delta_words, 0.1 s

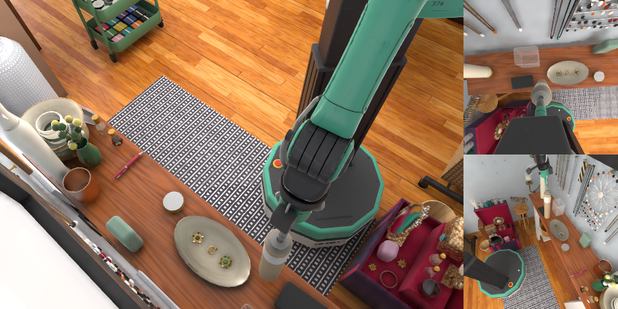R 69 640 170, -11 98 -17, -77 2 64, 0. Camera 918, -2 87 49, 100 3 0

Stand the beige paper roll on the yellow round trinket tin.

R up 2 near 1 tipaway 0
